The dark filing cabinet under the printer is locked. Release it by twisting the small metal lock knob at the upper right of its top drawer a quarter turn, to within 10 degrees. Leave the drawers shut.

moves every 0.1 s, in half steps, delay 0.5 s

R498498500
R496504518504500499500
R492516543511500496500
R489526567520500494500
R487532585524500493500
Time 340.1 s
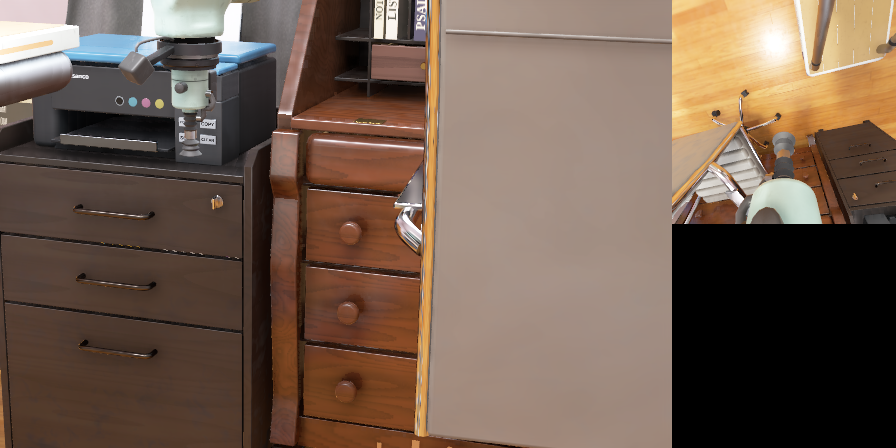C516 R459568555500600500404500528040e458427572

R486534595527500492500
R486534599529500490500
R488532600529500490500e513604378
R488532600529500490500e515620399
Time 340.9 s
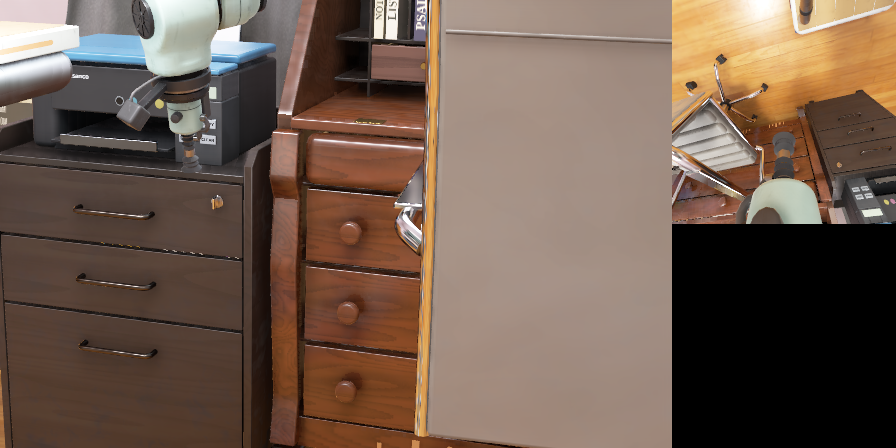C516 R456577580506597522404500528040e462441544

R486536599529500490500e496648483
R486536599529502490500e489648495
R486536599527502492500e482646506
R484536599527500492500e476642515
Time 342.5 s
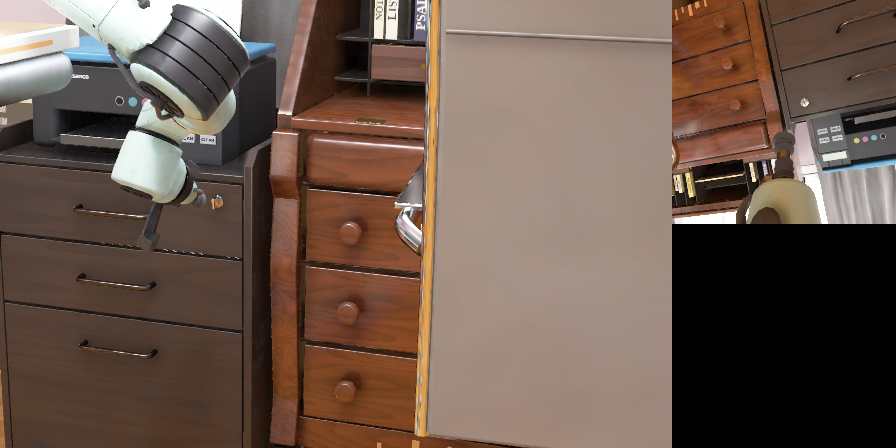C516 R448610669526546585404501529040e460541548

R494504517e496498536
R497500505e501492525
R496498501e502492517
Re500498508
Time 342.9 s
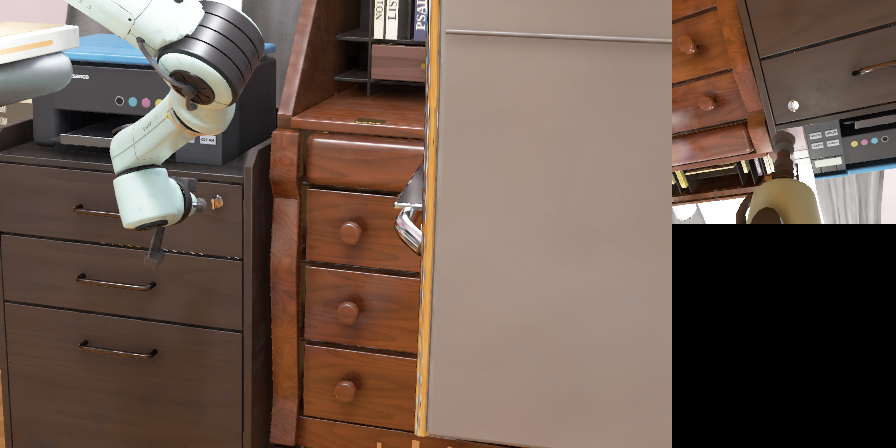C516 R446618688529528592404501529040e462542577

R498498500
hold
hold
hold
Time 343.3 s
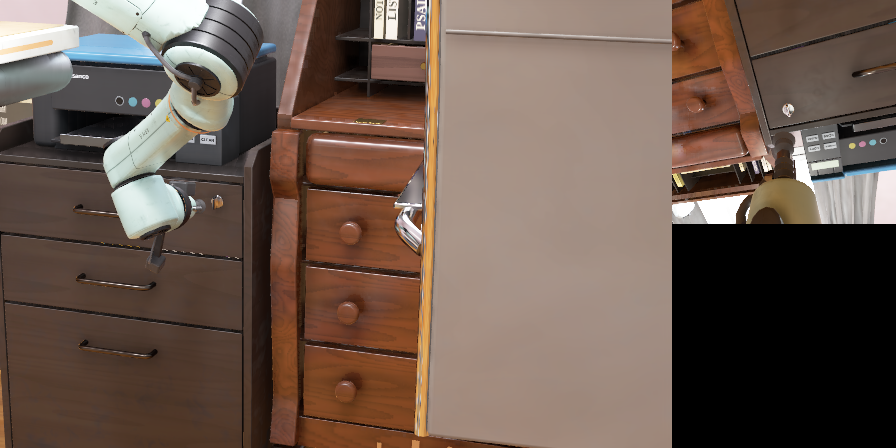C516 R445619693528523593404501529040e462541587

hold
R497494497
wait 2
R501500504502500498500
R505504524509500498500e490504535
R506510545517500496500e481504567
R509512558522500495500e469510581
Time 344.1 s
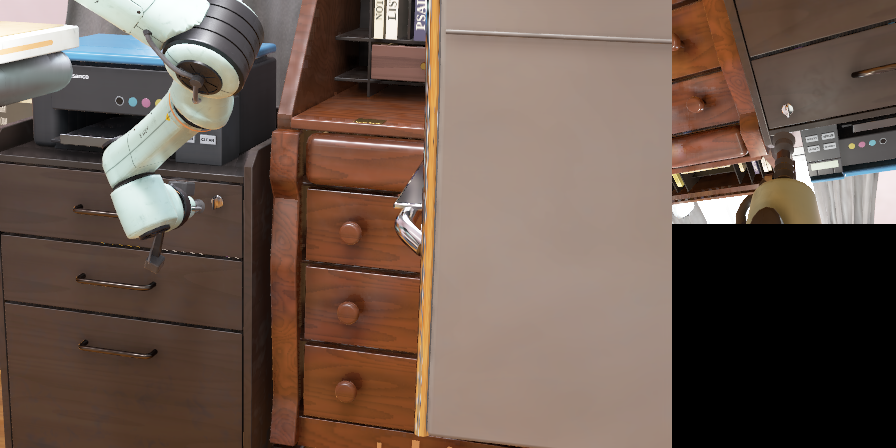C516 R444619693528523593404501529040e462541587

R511510560522500493500e463510590
R511506552518500494500e462504584
R509502543515500495500e466502568
R505500532e474498550
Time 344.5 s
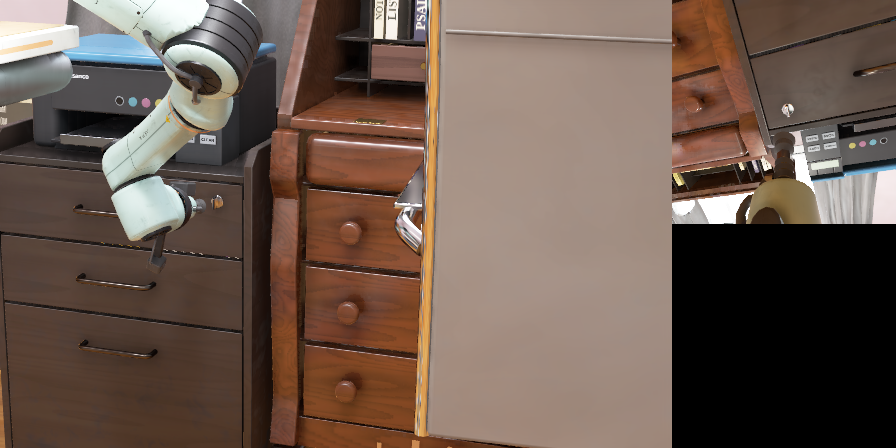C516 R445620696528520594404501529040e461541591

R505498524e484494535
R506496518e489492528
R503496515502500502500e490490524
R502496511504500517500e492488527
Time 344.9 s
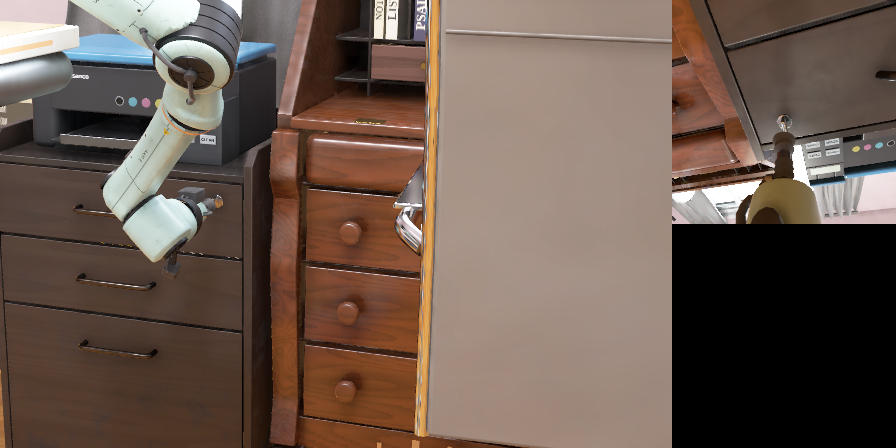C516 R448623708528504596404501528040e454543609

R502496509509500533500e491484533
R502496509516500549500e486484536
R502496509519500562500e485484538
R502496509519500570500e487486530
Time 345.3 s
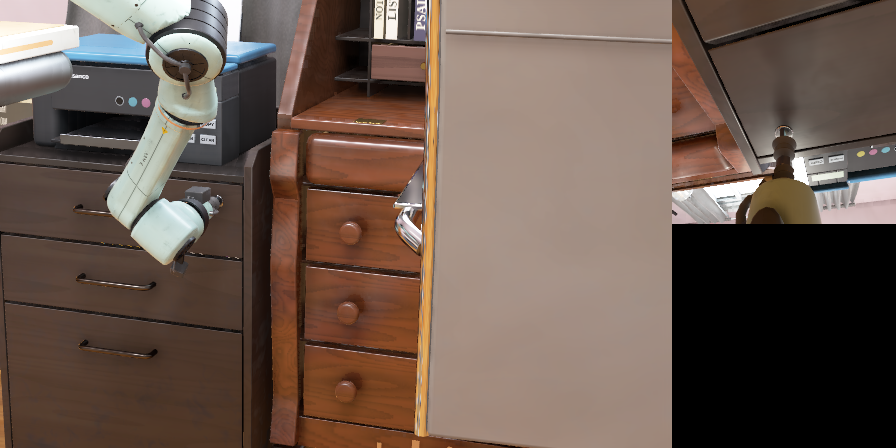C516 R449623714528500596404501528040e450542618

R502496509520500574500e490494518
R500496510522500577500e495502505
R500496510522500577500e498504502
R500498508522500577500e498504502
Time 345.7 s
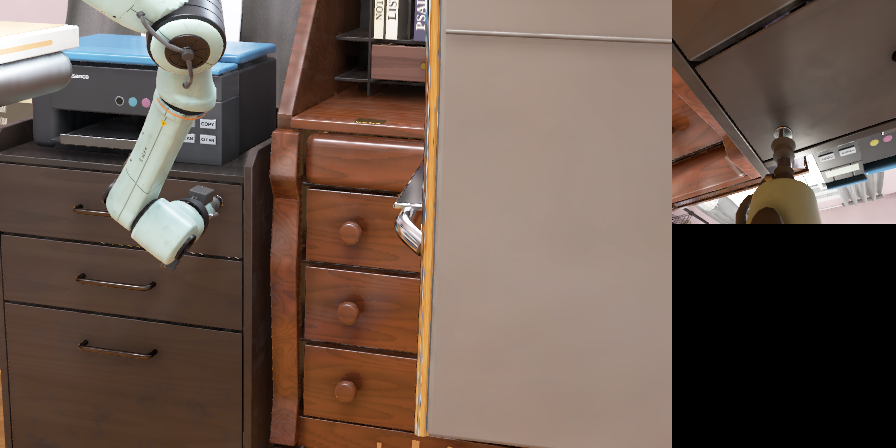C516 R449623714528500596406482528040e449538624

R500498508522500577500e494502507
R500498510522500575500e495504503
R500496510521502570500e495502505
R500496510517502561500e498502502
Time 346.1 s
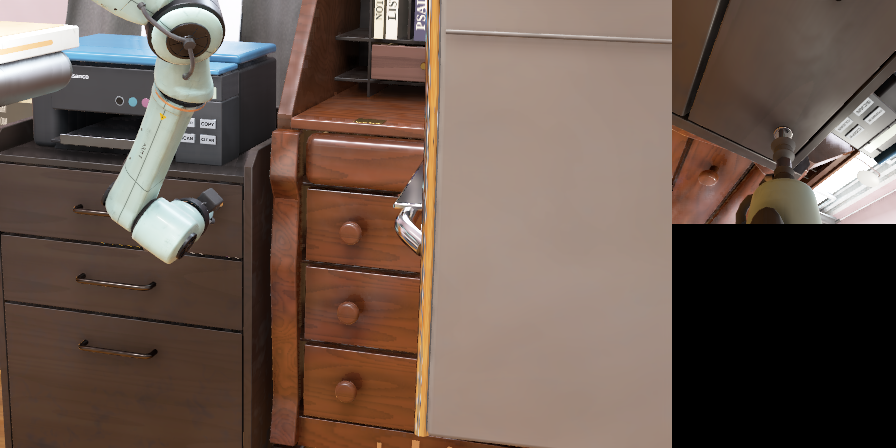C516 R449623714528500596434427519040e448536627

R500494510514500548500e497502503
R500494510508500527500e494500507
R500494510504500509500
hold
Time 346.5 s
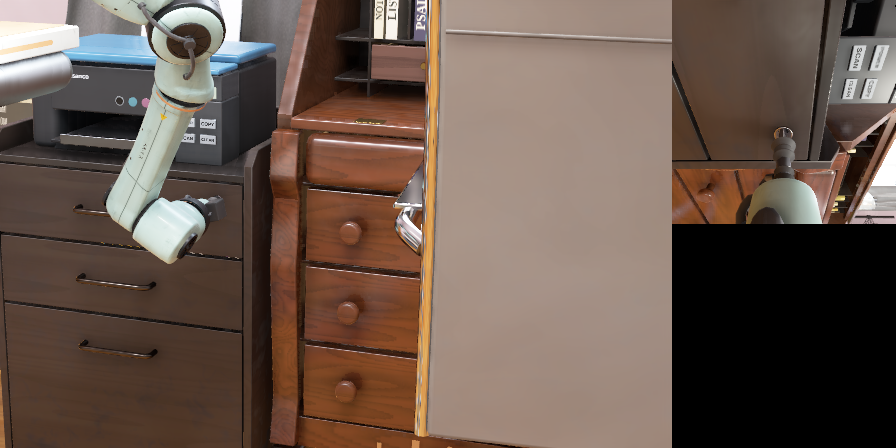C516 R449623714528501596478403507040e448537627

hold
R492496488
R486496462
R480496434
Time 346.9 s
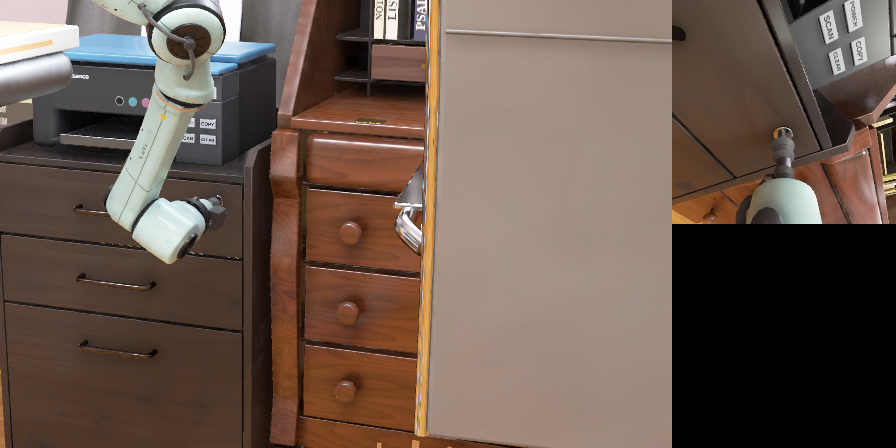C516 R449623714528501596520402495040e448536627

R475498412
R474498408
R476498417
R483498441
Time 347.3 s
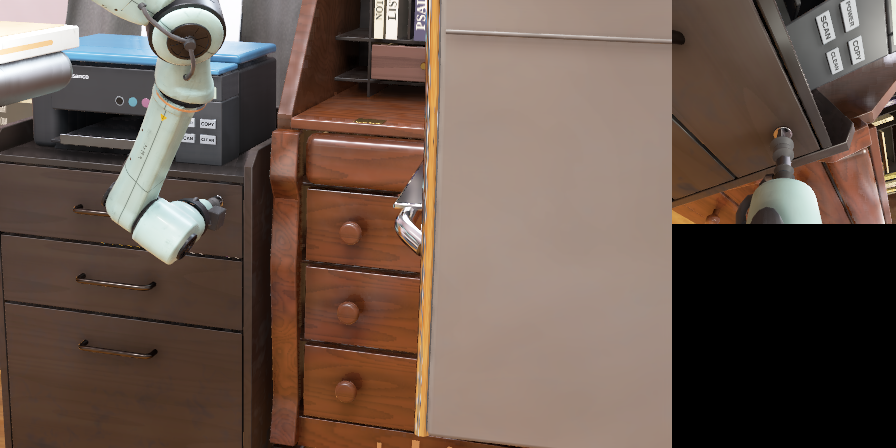C516 R449623713528500596521402494040e448536627

R488498462
R494498480
hold
hold
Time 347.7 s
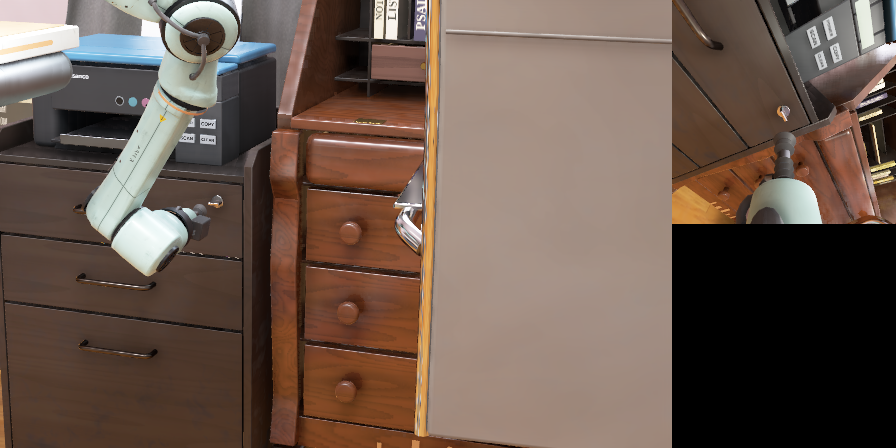C516 R444623696528501596521402495040e454535620

hold
hold
hold
hold
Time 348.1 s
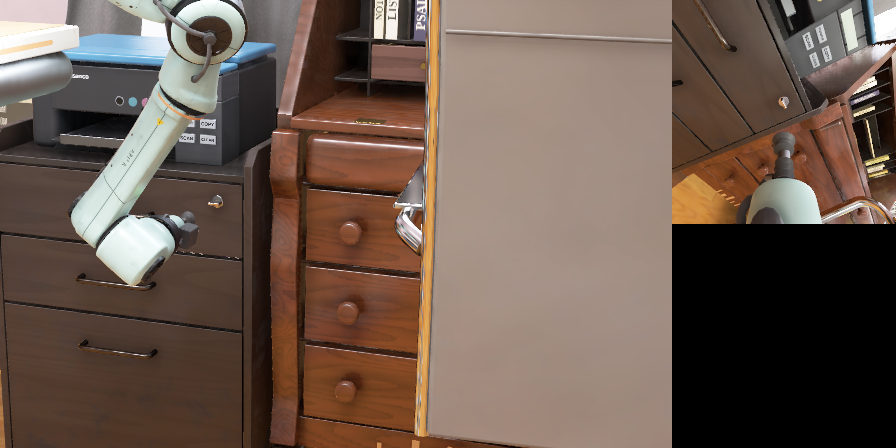C516 R441623686528500596521402494040e456535616

hold
hold
hold
hold
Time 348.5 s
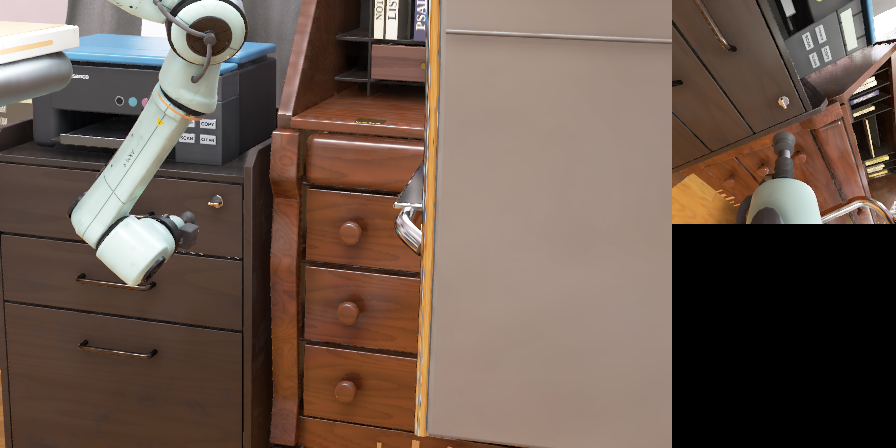C516 R441623686528500596521402494040e456535615

hold
hold
hold
hold
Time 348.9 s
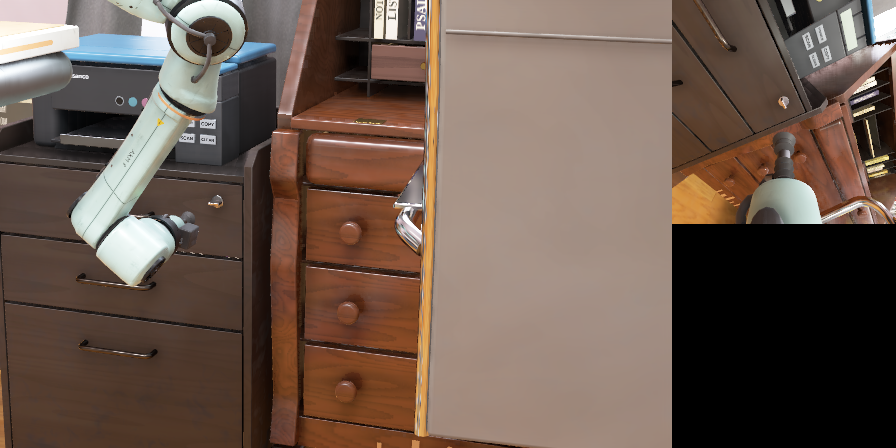C516 R441623686528500596521402494040e456535615

done
